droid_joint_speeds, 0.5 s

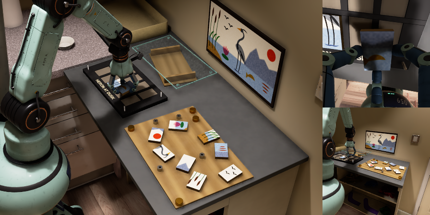R joints -26 13 121 0 35 129, 360 193 78, 4 8 -100, -22 -97 -8, 47, tips 0 -31 147, 30 17 146, -25 16 146. Torso joints 286. Base. Camera -23 -1192 1171, 28 71 -64, 93 -37 0

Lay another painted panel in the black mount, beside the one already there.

[-0.16, 0.17, -0.06, -0.07, -0.12, 0.37, 0.78, 0.000, 0.000, 0.000, 0.000, 0.000, 0.000, 0.000, 0.000, 0.000, 0.000, 0.000, 0.000, 0.000]
